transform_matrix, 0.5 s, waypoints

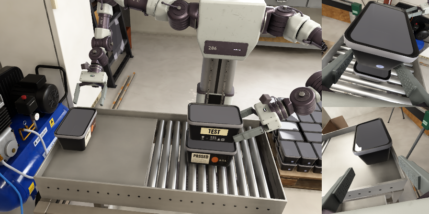R 364 -554 78, 87 5 -50, 5 -100 0, 104. L 521 33 144, 13 -86 -50, -99 -12 -5, 97. Camera 1259 -102 736, -80 -13 -58, -16 99 1
right matrix: 0.497 0.054 0.866 0.364 0.026 -0.999 0.047 -0.554 0.868 -0.001 -0.497 0.078; gripper: 0.104
left matrix: 0.012 -0.992 0.128 0.521 -0.505 -0.116 -0.855 0.033 0.863 -0.054 -0.503 0.144; gripper: 0.097

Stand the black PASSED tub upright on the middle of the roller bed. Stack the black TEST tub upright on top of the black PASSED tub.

right matrix: 0.497 0.054 0.866 0.404 0.026 -0.999 0.047 -0.552 0.867 -0.001 -0.498 0.053
left matrix: 0.010 -0.995 0.103 0.521 -0.507 -0.093 -0.857 0.033 0.862 -0.044 -0.505 0.120; gripper: 0.057
